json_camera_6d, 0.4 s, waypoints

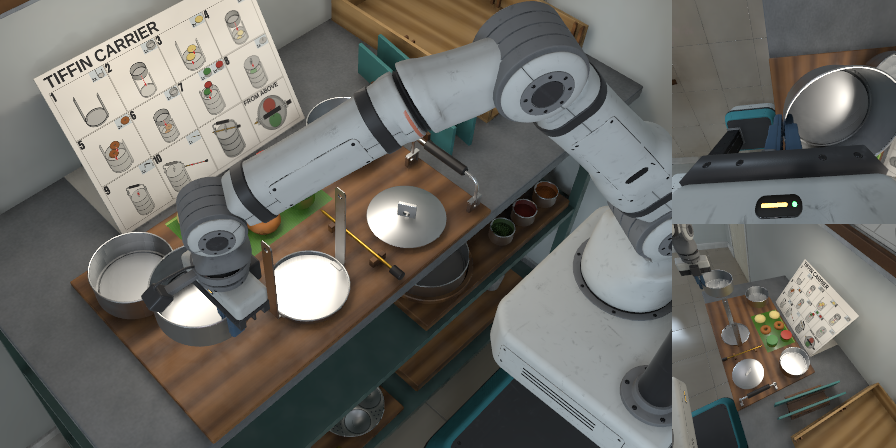R -135 130 1055, 1 62 78, -69 -57 45, 3. Base. Camera 1105, 0 -62 -79
{"arm": {"position": [-0.135, 0.130, 1.055], "rotation": [-0.724, 0.544, -0.424, -0.690, -0.566, 0.452], "gripper": 0.003}, "base": [0.000, 0.000, 0.000]}

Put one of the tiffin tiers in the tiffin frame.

{"arm": {"position": [-0.095, 0.062, 1.032], "rotation": [-0.727, 0.545, -0.417, -0.686, -0.569, 0.453], "gripper": 0.000}, "base": [0.000, 0.000, 0.000]}
